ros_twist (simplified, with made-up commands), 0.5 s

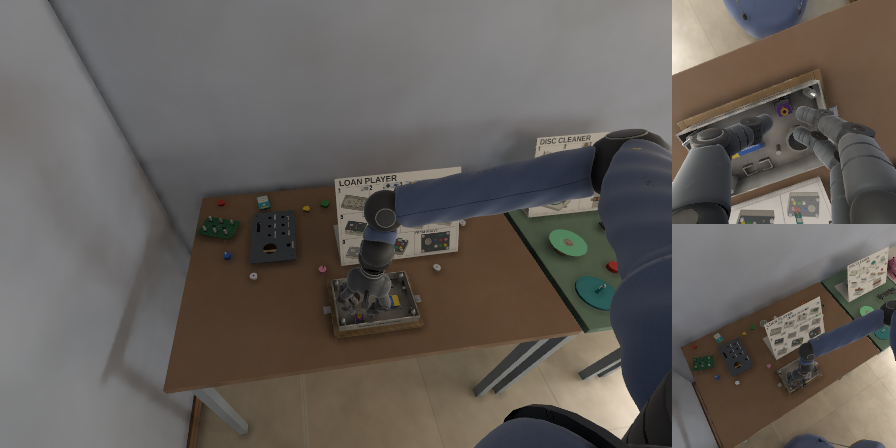R 550 -196 86, 1 7 -100, 48 87 7, 28, tips 0 -26 177, 15 25 178, -15 24 178. Base. Camera 133 -26 923, 66 -15 -74, -23 -97 0

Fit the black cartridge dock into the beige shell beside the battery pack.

twist: {linear: {x: -0.078, y: -0.068, z: 0.001}, angular: {x: 0.00, y: 0.00, z: -0.10}}
gripper: {position: 0.028}
thumb: {thumb_x: 0.000, thumb_y: 0.000, thumb_z: 0.000}
index: {index_x: 0.000, index_y: 0.000, index_z: 0.000}
middle: {middle_x: 0.000, middle_y: 0.000, middle_z: 0.000}
cmd_vel: {linear: {x: 0.054, y: 0.017}, angular: {z: 0.091}}
